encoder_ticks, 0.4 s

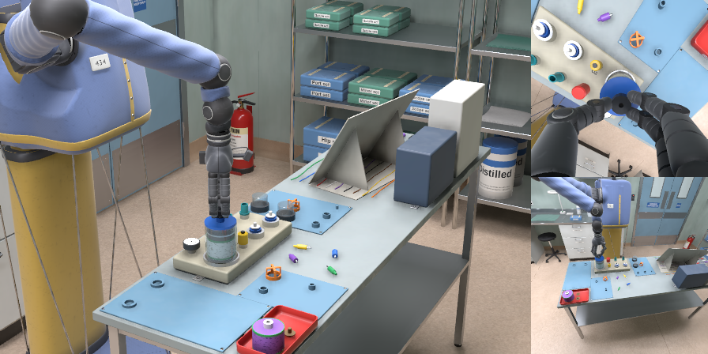R joints 118 37 -129 119 -62 9 -135, 666 -214 149, 0 0 -100, 52 -86 0, 21, tips 0 -22 176, 15 21 178, -15 21 178. Torso joints 794. Base. Camera 1766 -1876 1052, -46 80 -38, 87 50 0
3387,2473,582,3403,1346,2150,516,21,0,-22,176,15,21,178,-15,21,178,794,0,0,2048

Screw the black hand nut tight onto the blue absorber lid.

3362,2490,619,3398,1317,2144,1042,6,0,6,163,15,-2,169,-15,0,170,794,0,0,2048
